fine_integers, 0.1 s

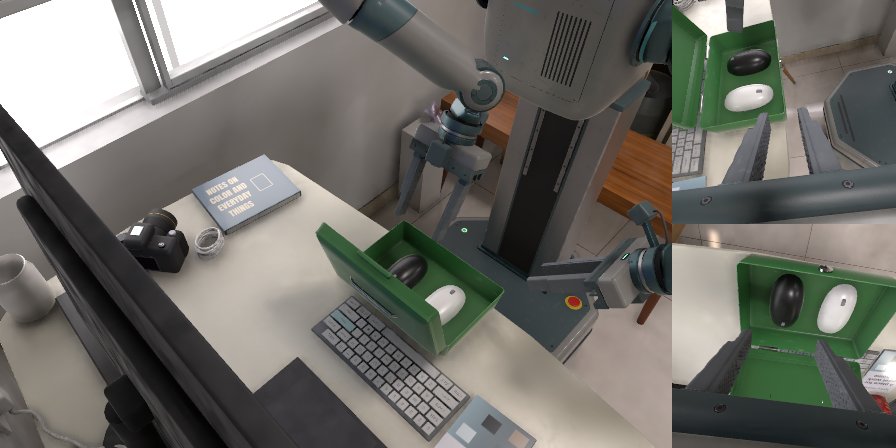R 452 12 148, 44 0 -90, 0 100 0, 78. L 393 234 134, 7 -70 -71, -99 0 -10, 35. Camera 983 407 875, -43 -51 -75, -73 68 -5
45243,1231,14833,-41,26862,28,7839,39332,23442,13419,17546,-18276,8322,3480

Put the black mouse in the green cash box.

44690,1238,16818,-34,26881,-4,7839,39359,23422,13441,17542,-18287,8326,3480
